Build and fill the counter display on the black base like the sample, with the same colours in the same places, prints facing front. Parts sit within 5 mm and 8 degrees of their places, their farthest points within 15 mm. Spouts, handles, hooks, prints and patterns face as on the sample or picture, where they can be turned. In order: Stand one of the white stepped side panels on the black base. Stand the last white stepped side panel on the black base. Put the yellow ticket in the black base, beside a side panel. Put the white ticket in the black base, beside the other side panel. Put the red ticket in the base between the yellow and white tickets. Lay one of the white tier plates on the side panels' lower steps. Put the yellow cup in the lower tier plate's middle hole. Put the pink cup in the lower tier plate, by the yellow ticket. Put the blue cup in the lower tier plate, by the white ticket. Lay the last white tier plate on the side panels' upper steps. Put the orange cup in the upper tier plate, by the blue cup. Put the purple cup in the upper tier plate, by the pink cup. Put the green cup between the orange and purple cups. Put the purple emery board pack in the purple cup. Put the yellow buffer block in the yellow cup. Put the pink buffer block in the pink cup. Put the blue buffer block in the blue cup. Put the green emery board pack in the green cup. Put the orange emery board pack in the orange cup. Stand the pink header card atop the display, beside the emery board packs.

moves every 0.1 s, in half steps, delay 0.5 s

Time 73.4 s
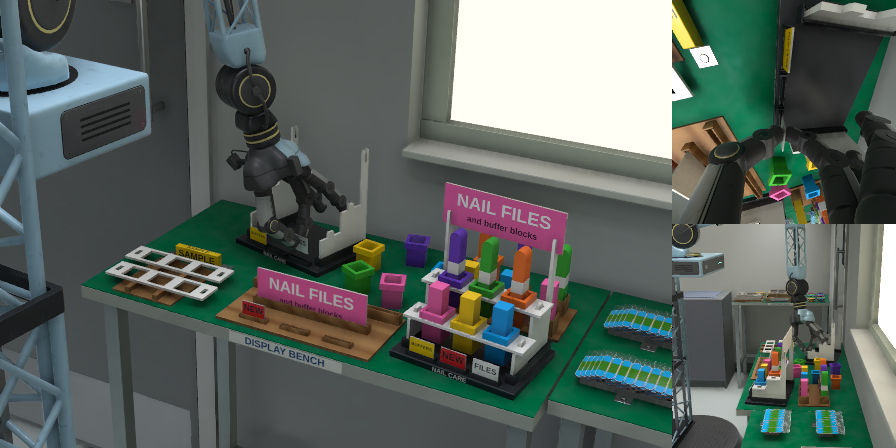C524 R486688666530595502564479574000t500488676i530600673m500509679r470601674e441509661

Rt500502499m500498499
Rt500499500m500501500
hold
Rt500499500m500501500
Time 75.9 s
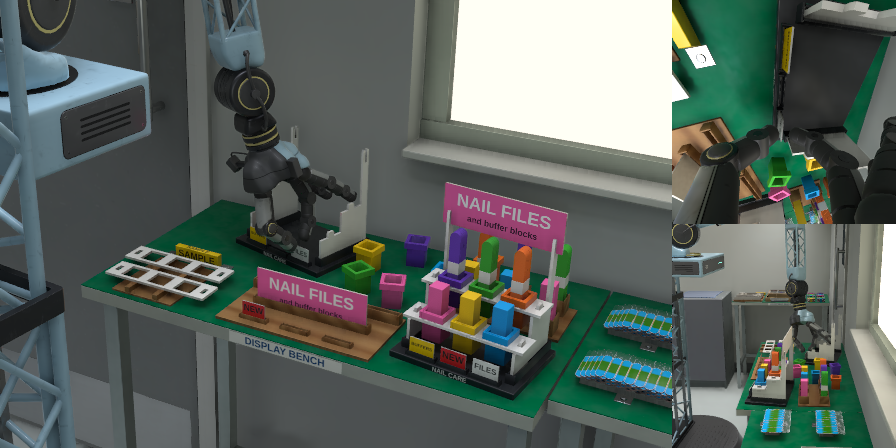C524 R485684665530595503563478575013t500481676i530625657m500517678r470624657e442502657

R483500391508486512500e580502453
R490510390506486513500e580520459
R490524395506486513500e592538460
R492542416504490509500
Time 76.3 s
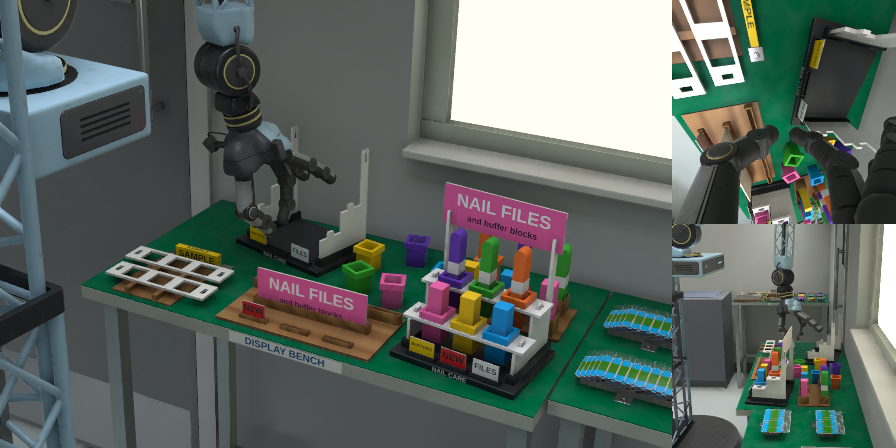C524 R476675650525596510556478580013t500481676i530625657m500517678r470624657e457492644

R496554438502494505500
R497548469
R499534487499500503500
R501516497
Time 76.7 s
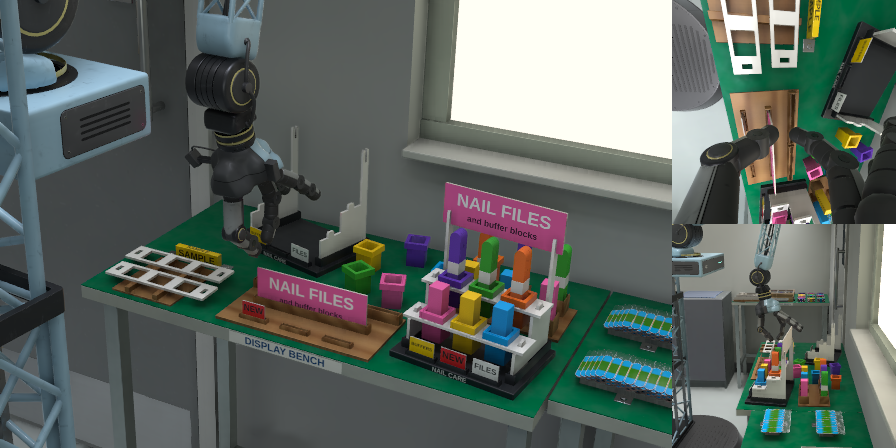C524 R472675627515597517549478584013t500481676i530625657m500517678r470624657e474496635

R502504499500500500500
hold
hold
R500508500
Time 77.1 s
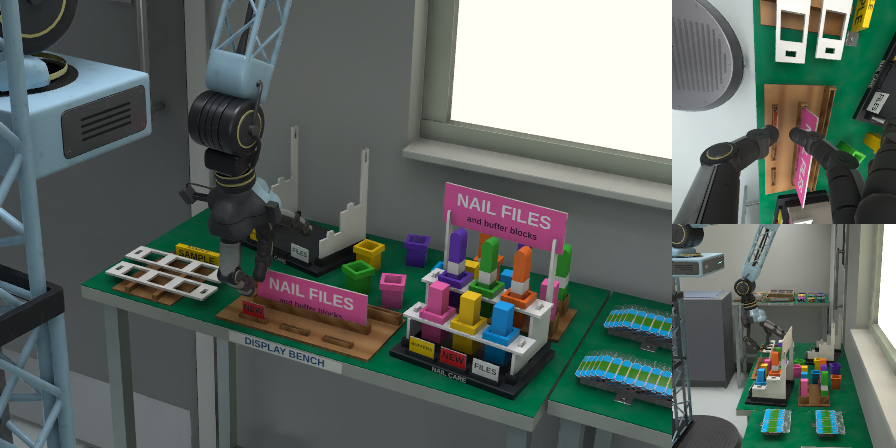C524 R471685616511597520546478586013t500481676i530625657m500517678r470624657e485509634

R500518500
R500528500
R499532498
R500528500
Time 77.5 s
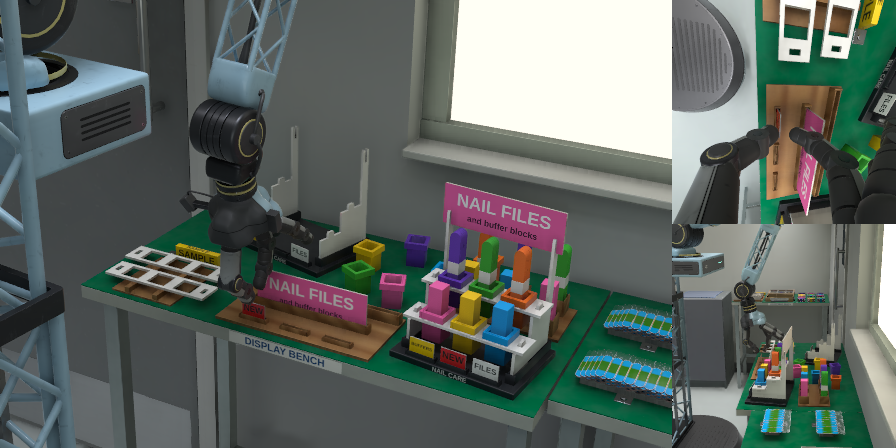C524 R471687615510598519546478586013t500481676i530625657m500517678r470624657e485509634

R500520500
hold
hold
Rt500502500m500498500
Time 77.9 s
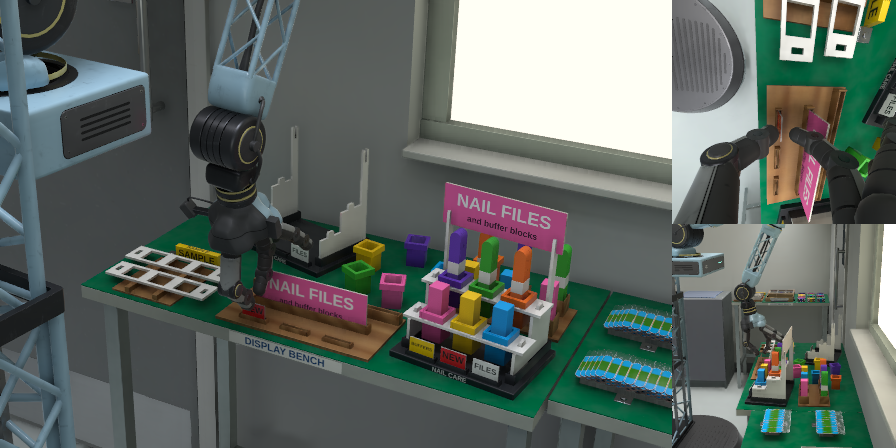C524 R471691615510598519546478586013t500481676i530625657m500517678r470624657e487516636

Rt500506500m500495500
hold
Rt500506500m500495500
Rt500506500m500495500
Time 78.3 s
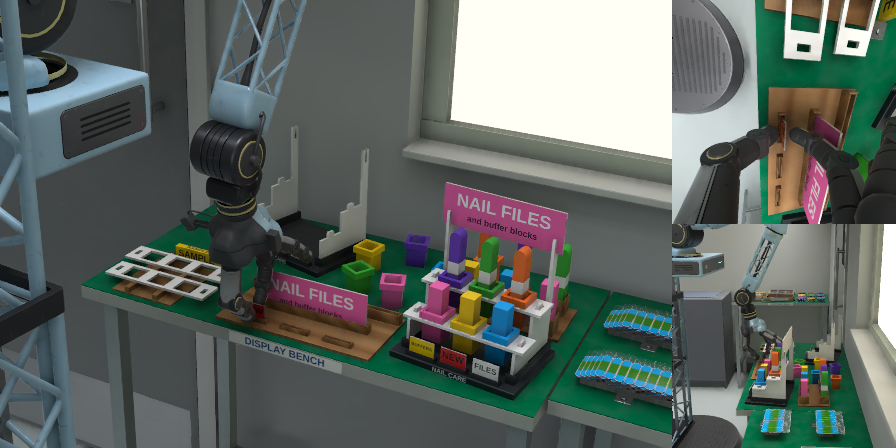C524 R471694615510598519546478586013t500481676i530625657m500517678r470624657e488519637

Rt500505500m500495500
Rt500501499m500498499
Rt500503498i500497503m500494497r500497503
Rt500504497i500493506m500492496r500494505
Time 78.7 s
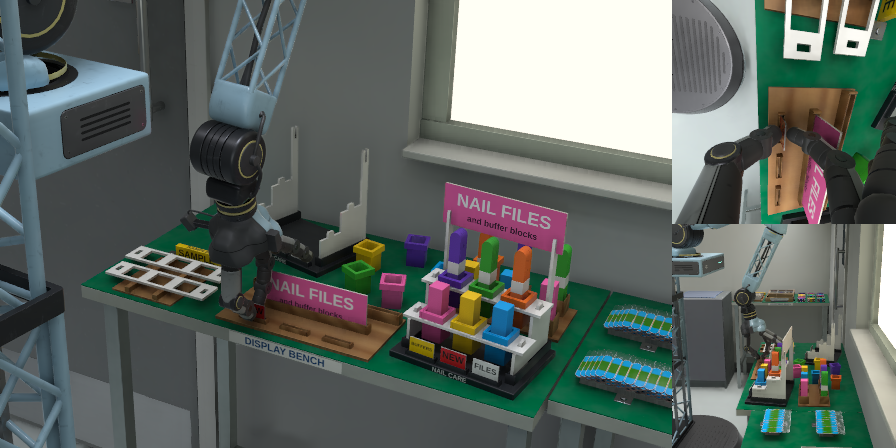C524 R471694615510598519546478586003t500486676i530625657m500513678r470624657e487519637

Rt500506498i500493506r500493506
Ri500492506r500492506
R500498500i500492506r500492506
R500488500t500505498i500492506r500492506
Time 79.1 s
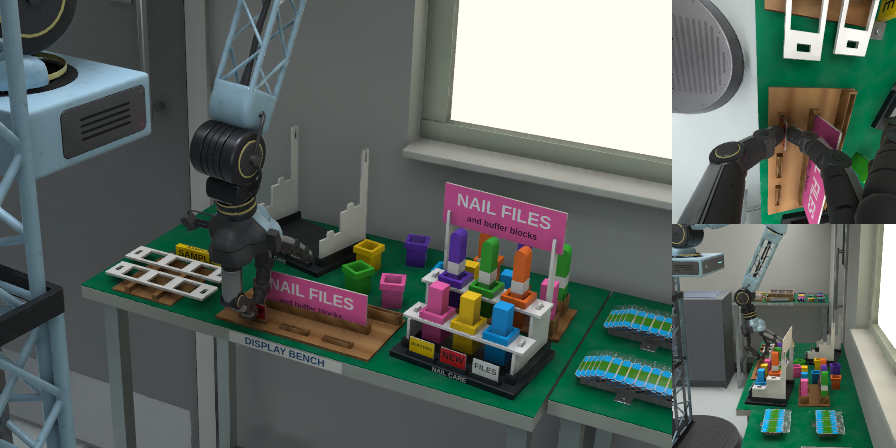C524 R471694615510598519546478586000t500488676i530624657m500510678r470624657e487519637

R500470500i500492505r500492505
R502444504500502500500i500494504r500492505
R501424513500504500500i500495503r500492505
R505422535500508500500i500495503r500493504
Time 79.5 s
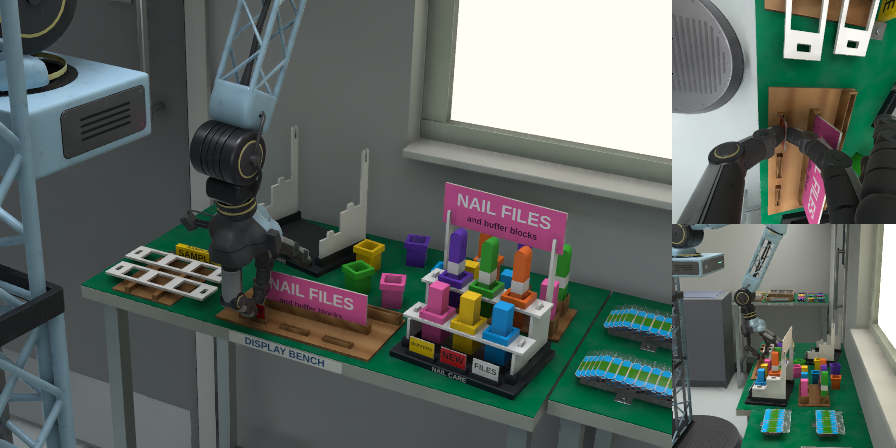C524 R471694615510598519546478586000t500489676i530615665m500510678r470615664e487519637

R509430558498512501500
R515452581498514501500
R517476596500512500500
R518494602500512500500i500498501r500499501
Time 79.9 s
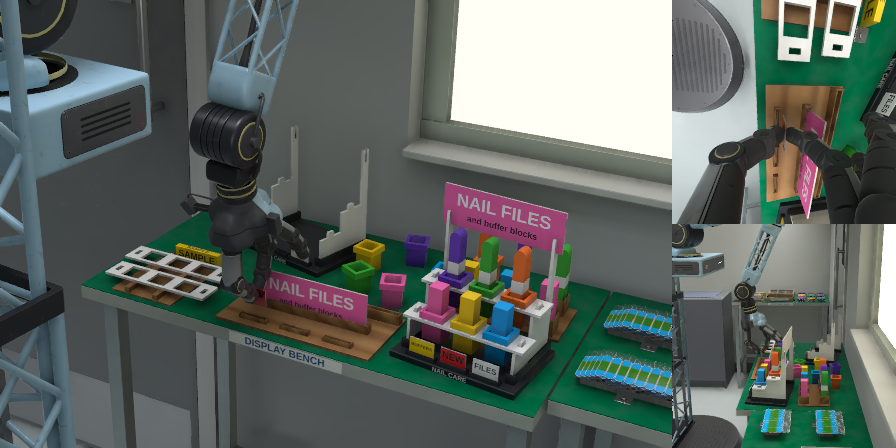C524 R471683616511598519547478585000t500489676i530607670m500510678r470606671e484505633

R519504604500512500500
R514510603500512500500
R509516601502512499500
R505526599501512497500
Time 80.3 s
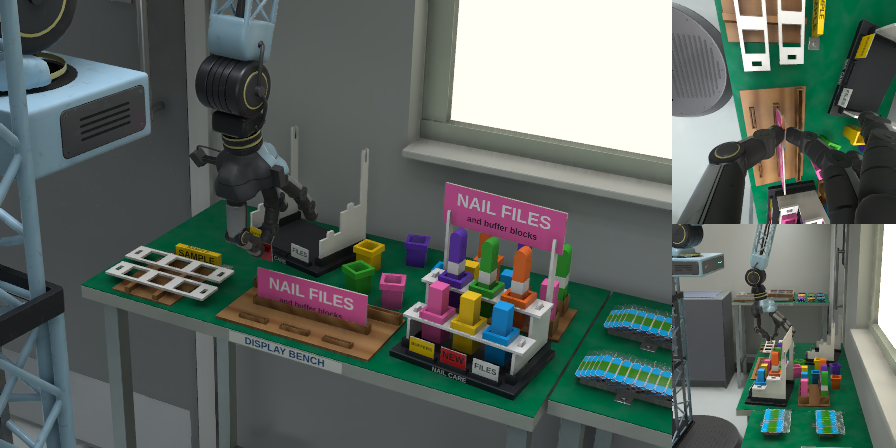C524 R475673635512598518556478580000t500489676i530603673m500510678r470601673e472490632

R502534596499510498500i500498501
R500542581500506500500
R500546559502502499500
R501540530
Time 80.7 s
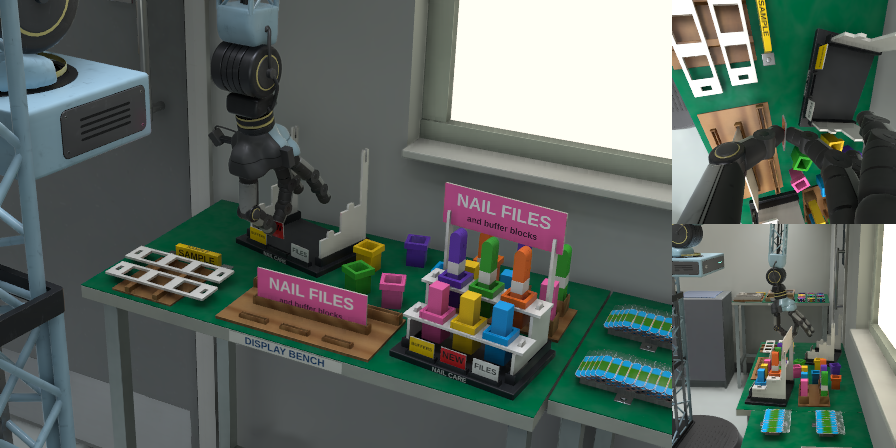C524 R478675655514598516562479575000t500489676i530602673m500510678r470601674e463491639

R500528511
R499514503
hold
hold
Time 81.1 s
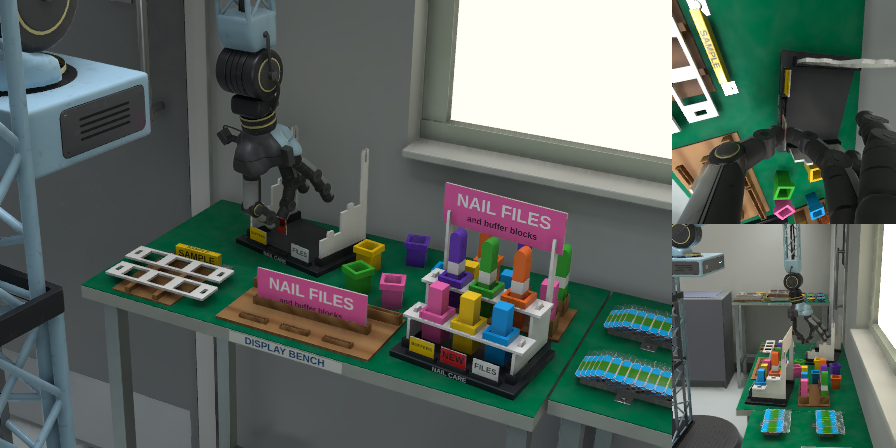C524 R478684672515598515566479572000t500489676i530600674m500510678r470600674e456501650

hold
R500506500498500501500
R500514500496500502500
R500520500
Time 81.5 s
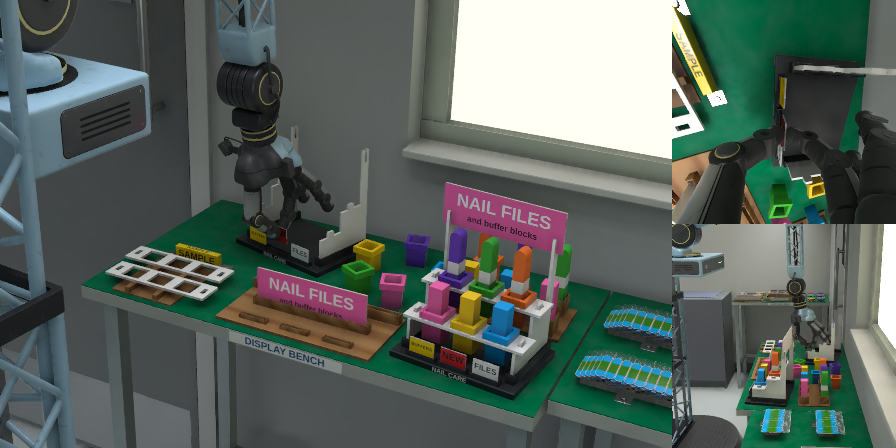C524 R478688674515598516566478572000t500489676i530600674m500510678r470600674e457505652

R501520502
R502518499
R503514501t500504498m500495498
R501508502t500501499m500498499
Rt500499500m500501500
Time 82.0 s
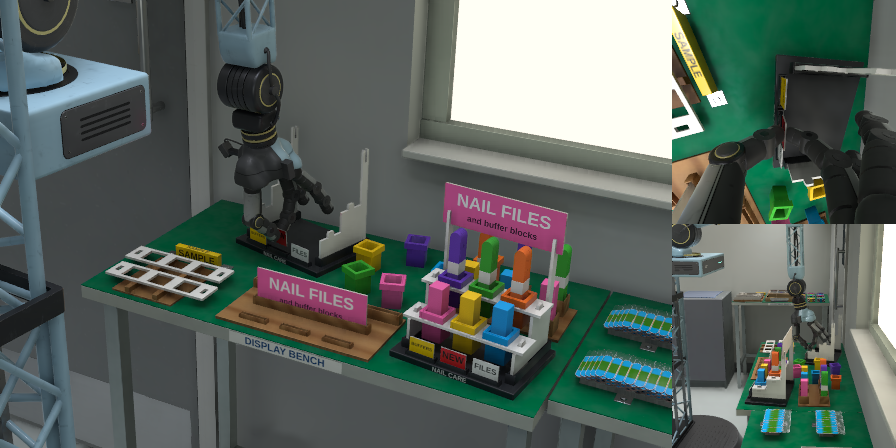C524 R478690674515598514566480572000t500489676i530600674m500510678r470600674e457507653

hold
Rt500499500m500501500
Rt500499500m500501500
Rt500496500m500503500
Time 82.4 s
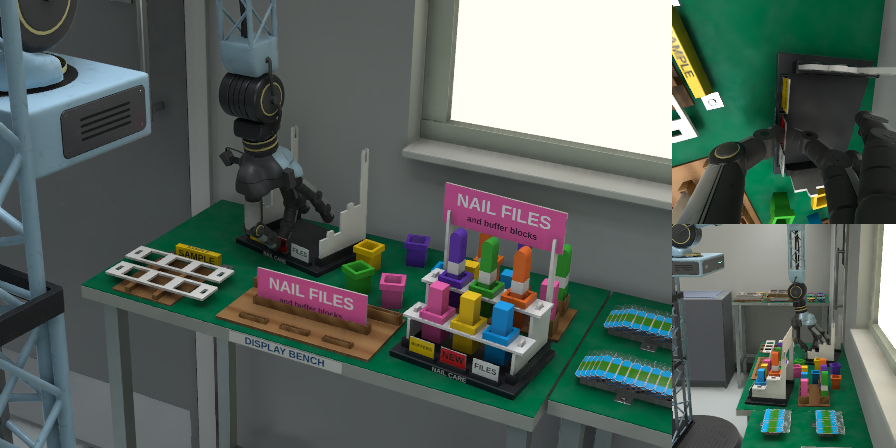C524 R478693674514598514566480572000t500489676i530600674m500510678r470600674e458510654

Rt500493500i500508495m500505500r500508495
Ri500516490r500516490
Rt500496500i500516490r500516490
Ri500515489r500515489
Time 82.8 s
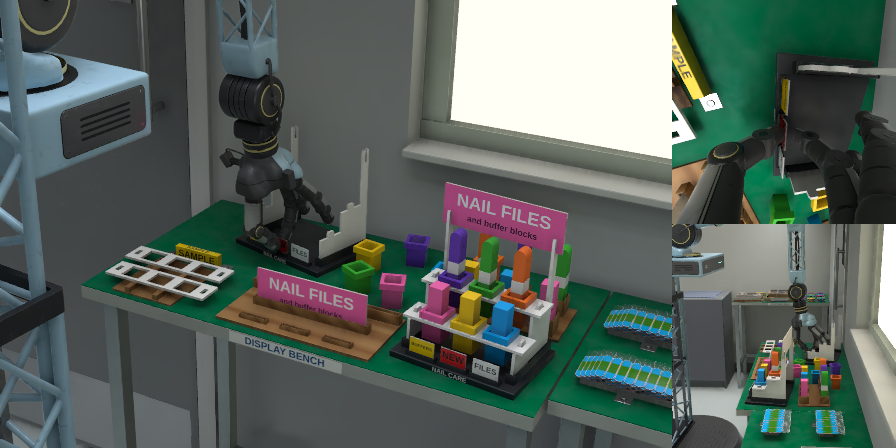C524 R478693674515598514566480572001t500488676i530600674m500512678r470600674e457510654

Ri500510492r500510492
Ri500507494r500507494
Ri500504496
Ri500502498r500502498
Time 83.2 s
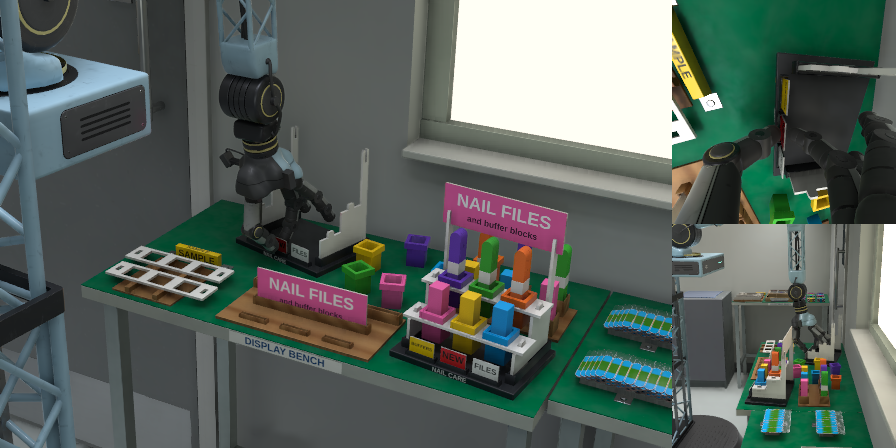C524 R478693674515598514566480572011t500482676i530610668m500516678r470611668e457510654

hold
Ri500501499
hold
hold
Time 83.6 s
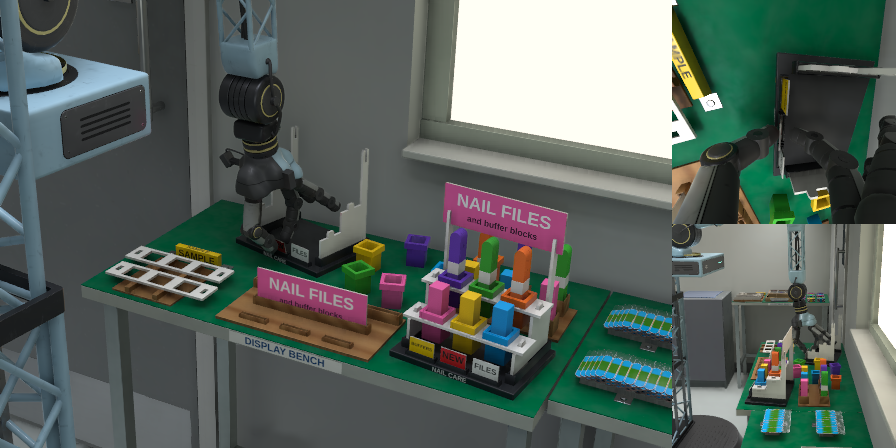C524 R478693674515598514566480572013t500481676i530623659m500517678r470623658e457510654

hold
Rt500502500m500498500
hold
Rt500503499i500498502m500495498r500498502
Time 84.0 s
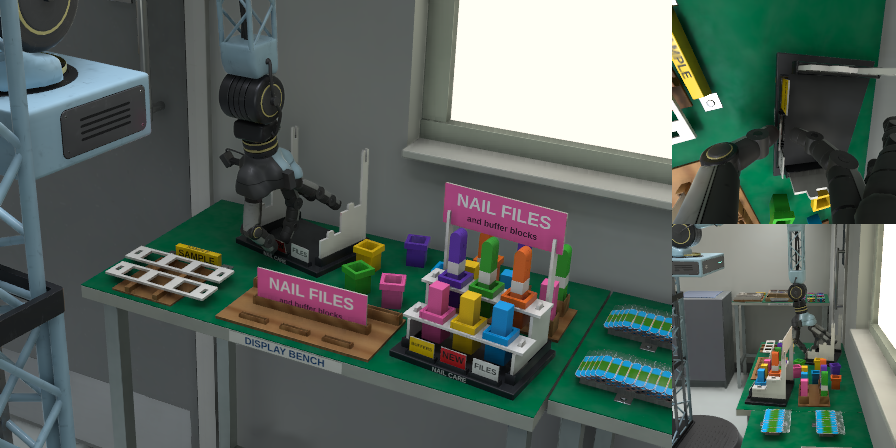C524 R478693674515598514566480572013t500481676i530624657m500517678r470624657e457510654

Rt500501500i500501500m500499500r500501500
Rm500499500
Rt500503499i500498502m500496499r500498502
Rt500501500i500499500m500500501r500499500
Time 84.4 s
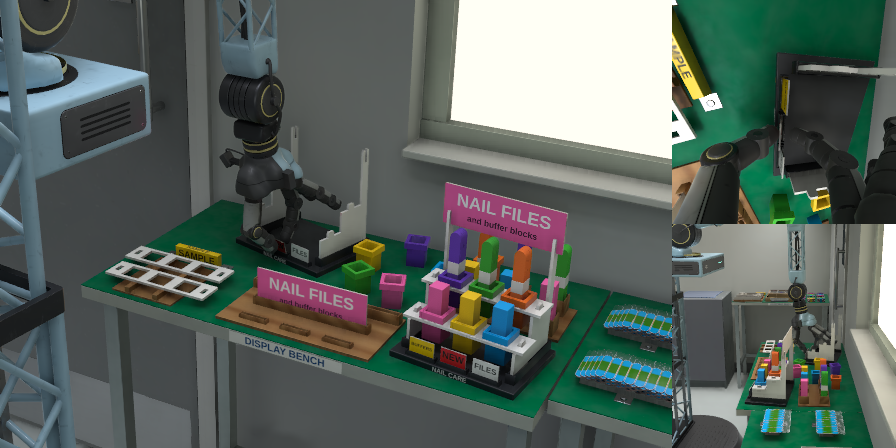C524 R478693674515598514566480572011t500482676i530624657m500516678r470624657e457510654

Rm500499500
Rt500503499i500497502m500496498r500499500
Rt500499500i500502499m500499500r500504496
Rt500501500i500501500m500498500r500505496
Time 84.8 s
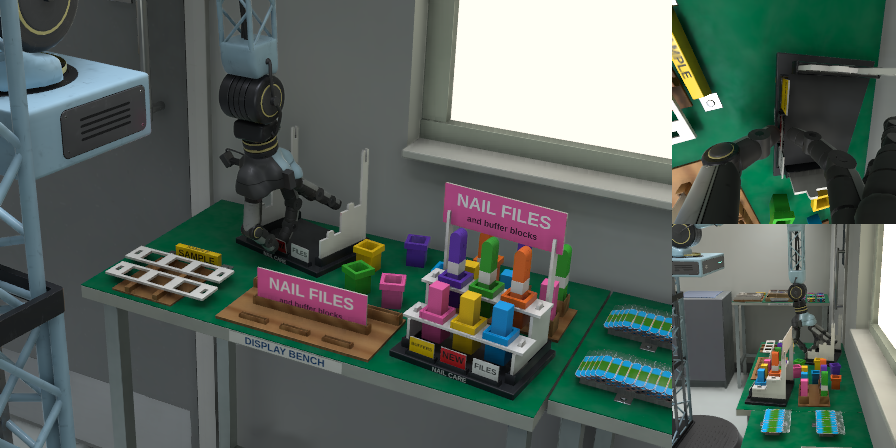C524 R478693674515598514566480572008t500483676i530625657m500514678r470625657e457510654

Rt500499500m500501501r500505496
Rt500497500m500504500r500505496
Rt500496501i500500499m500506501r500504496
hold
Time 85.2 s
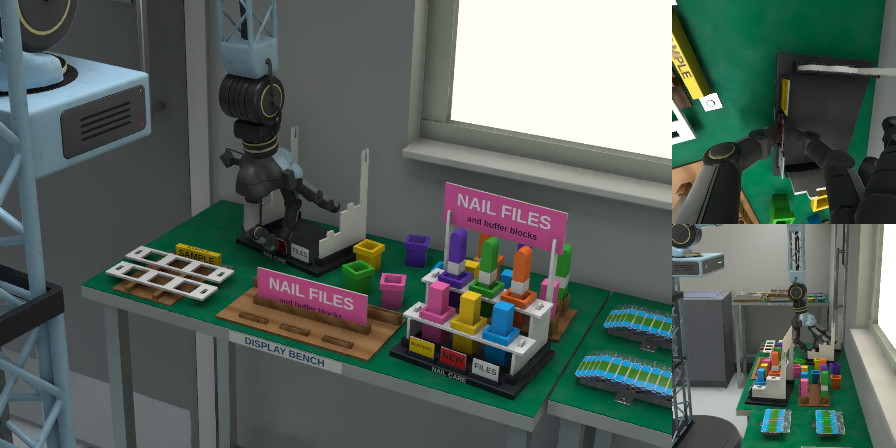C524 R478693674515598514566480572003t500485675i530622658m500511677r470618662e457510654

Ri500501499
Rt500499500r500504496
Rr500503497
hold
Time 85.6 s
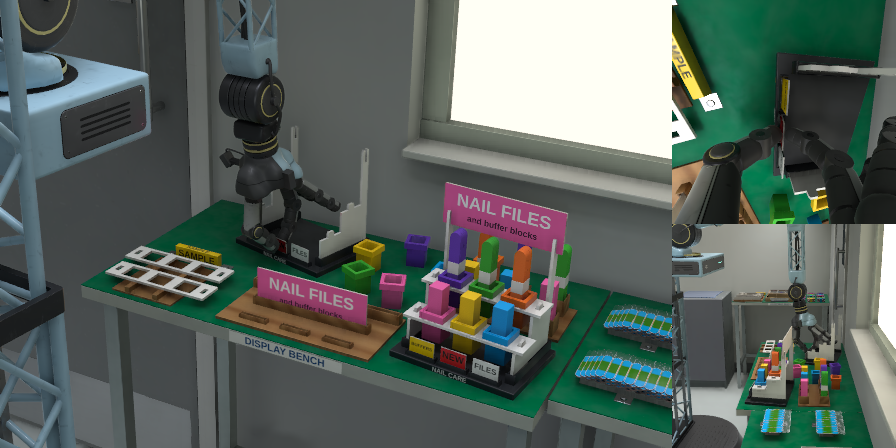C524 R478693674515598514566480572006t500484675i530624658m500513677r470622659e457510654

hold
hold
Rt500502500m500498500
Rt500501500
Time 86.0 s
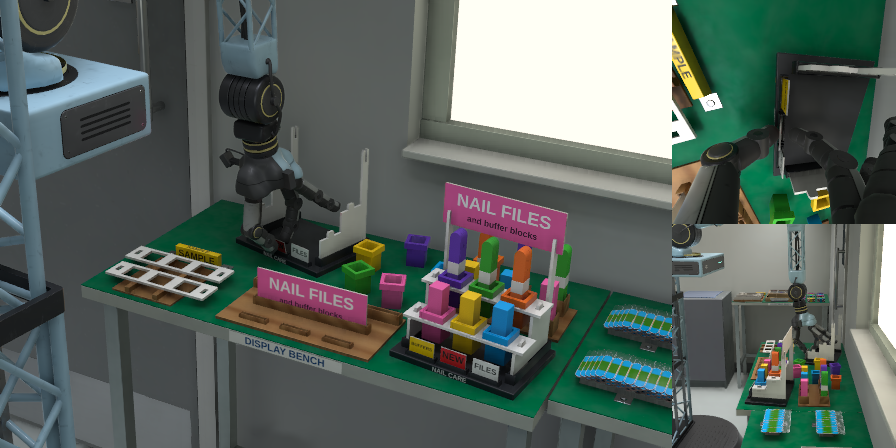C524 R478693674515598514566480572012t500481676i530625656m500516678r470621660e457510654

Rt500503499i500497503m500494498r500503497
Rt500501500i500499500m500498500r500504496
Rm500499500
Rt500503499i500499500m500496499r500504497
Rt500501500i500504497m500499500r500505495
Rm500499500
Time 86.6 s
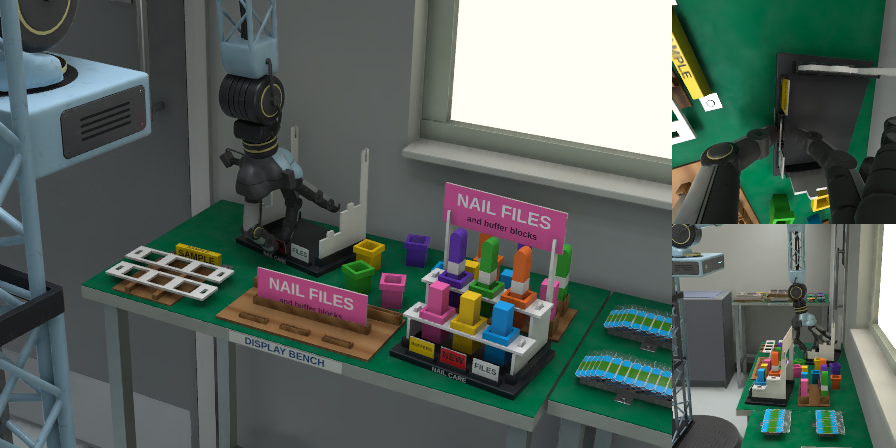C524 R478693674515598514566480572010t500482676i530625657m500515678r470620661e457510654

Rt500501500i500505496m500498500r500502498
Rt500501500i500504496m500500499
Rt500498500i500502498m500503500r500501500
Rt500496501m500506501
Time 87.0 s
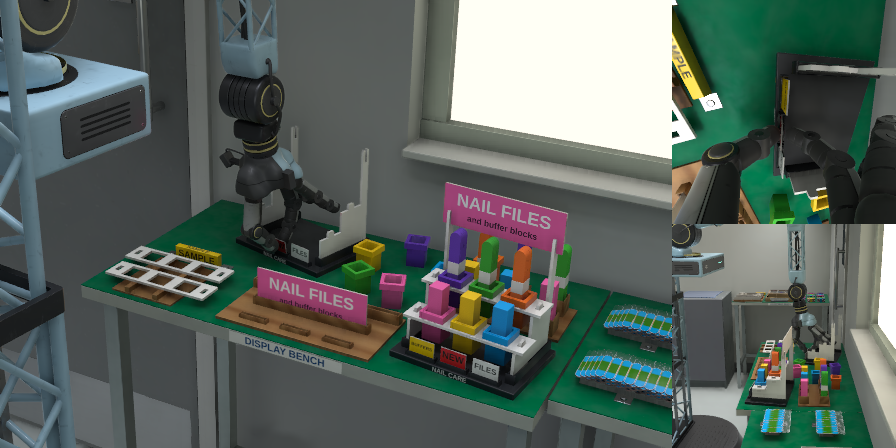C524 R478693674515598514566480572005t500484675i530619662m500512677r470621660e457510654

Ri500501499m500506501
hold
Rt500499500r500502498
Rr500502498
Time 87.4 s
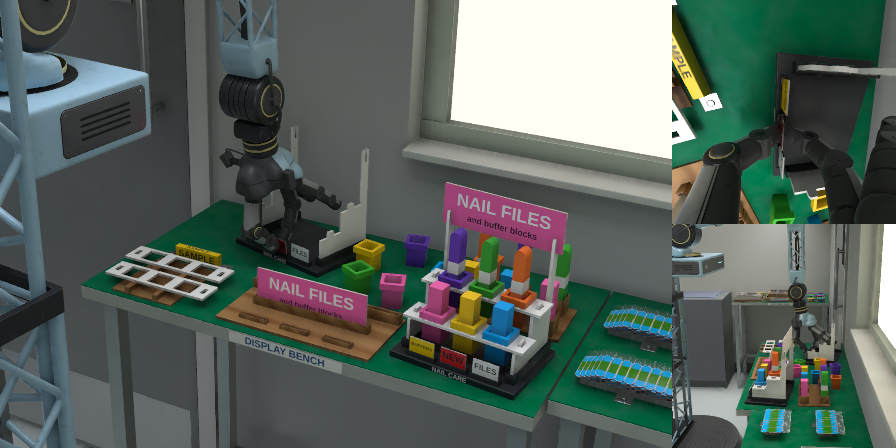C524 R478693674515598514566480572003t500485675i530623658m500510677r470624657e457510654

hold
hold
Rr500503497
Rt500502500m500498500r500502498
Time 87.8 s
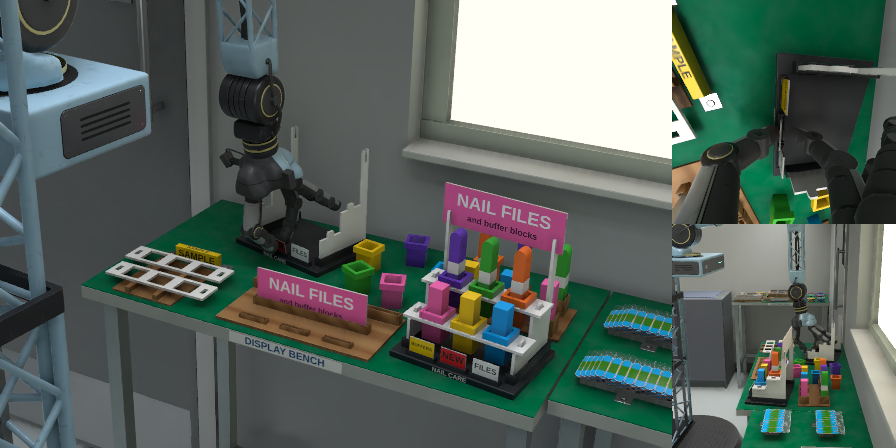C524 R478693674515598514566480572012t500481676i530625657m500517678r470623659e457510654

Rt500504500m500495500
Rt500503499i500498502m500496499r500501499
Rt500501500i500500501m500499500r500503497
Rm500499500r500503497
Rt500503499i500498501m500496499r500502498
Rt500501500i500500499m500499500r500503497
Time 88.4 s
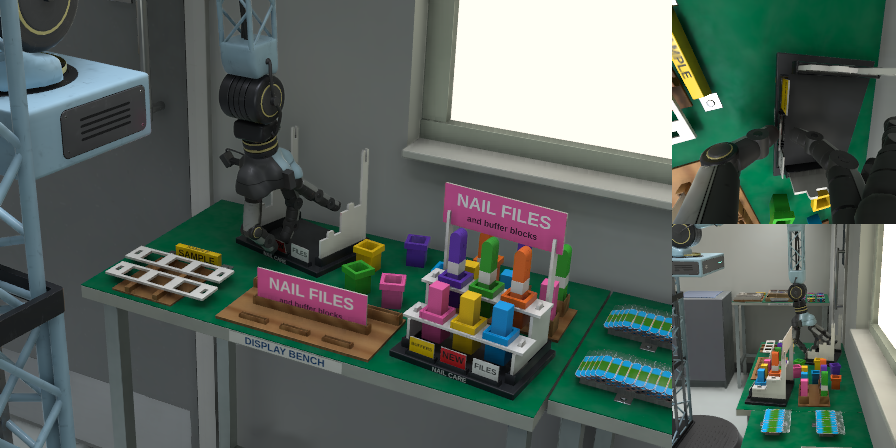C524 R478693674515598514566480572008t500483676i530625657m500514678r470622660e457510654

Rt500502499i500501499m500498499
Rt500502499i500505496m500497499
Rt500501500m500499500r500505496
Rt500497501m500503501
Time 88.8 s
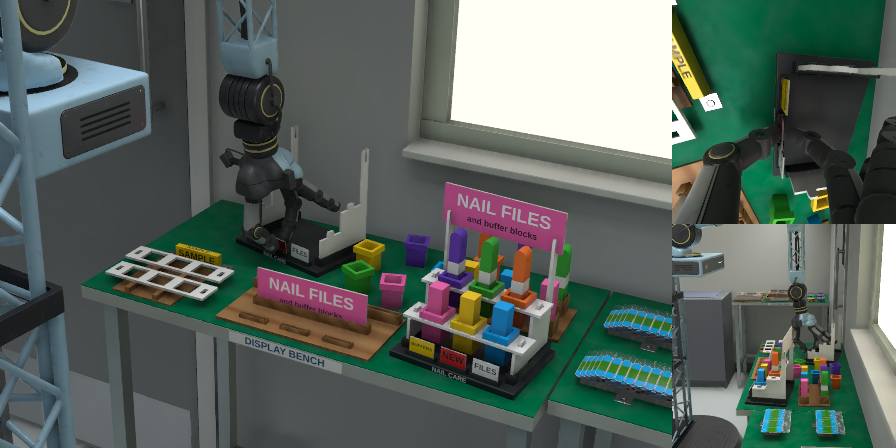C524 R478693674515598514566480572005t500484676i530623659m500513678r470621660e457510654

Rt500495501m500507501
hold
hold
hold
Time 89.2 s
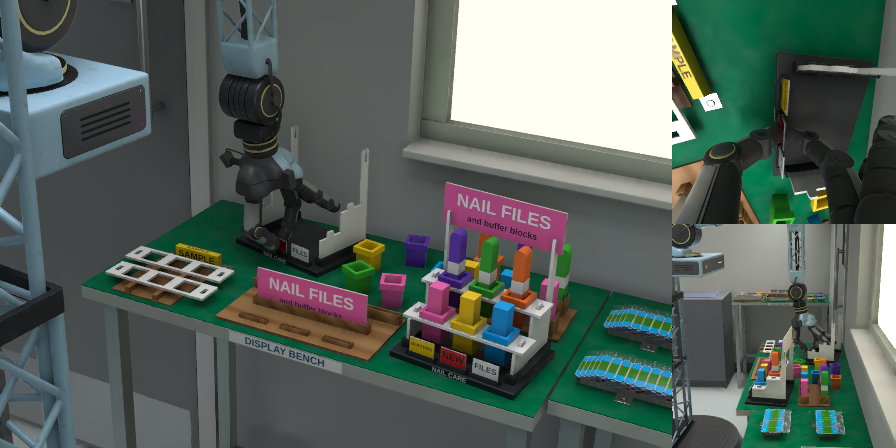C524 R478693674515598514566480572001t500486675i530623658m500510677r470621660e457510654

hold
R500486500
R500470500500498500500t500499500m500501500
R501456497499490503500
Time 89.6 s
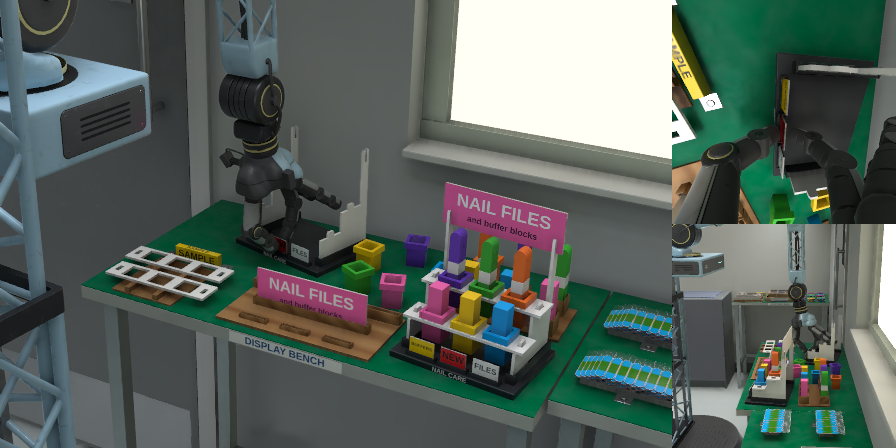C524 R478693674515598514566480572012t500482676i530625657m500516678r470625657e457510654

R499454494499480503500
R500460489498472501500
R496470486498466501500
R495474485499462503500
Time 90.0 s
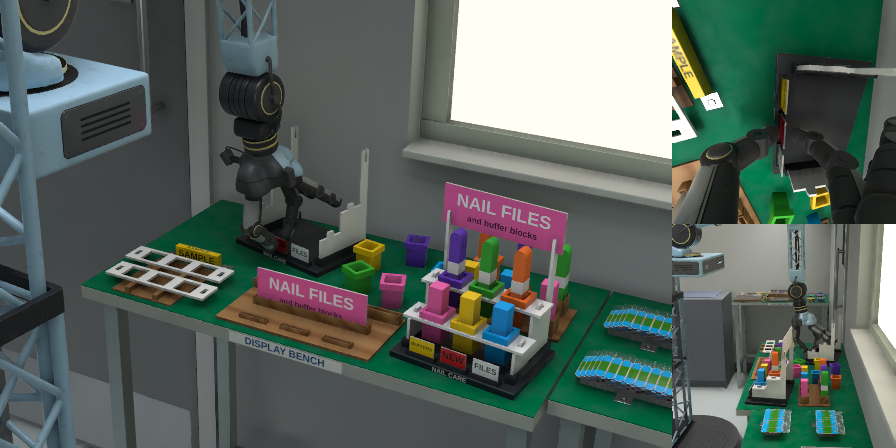C524 R478690674515598514566480573013t500481676i530625657m500517678r470625657e457507653

R496476482499462503500
R497478479498464501500
R493480479496464502500
R493480479496464502500
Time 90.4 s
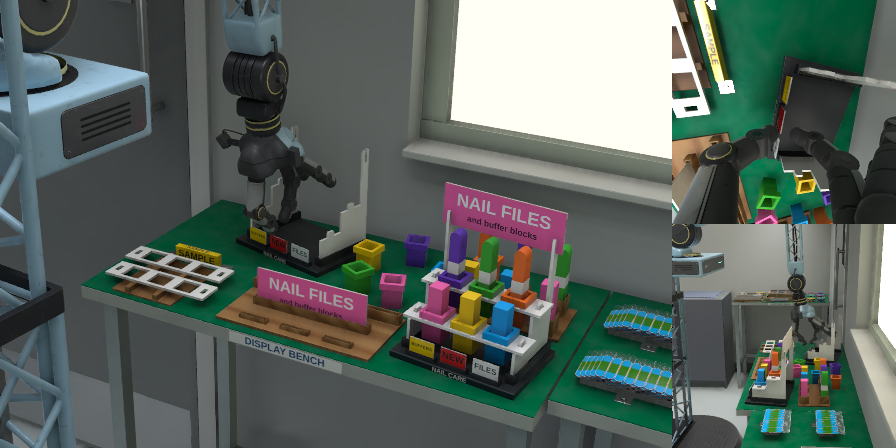C524 R477681672510598516547481586014t500480676i530625657m500518678r470625657e460499647

R494480476498464501500
R489482476498462501500
R488484479498462501500
R488486479498464501500
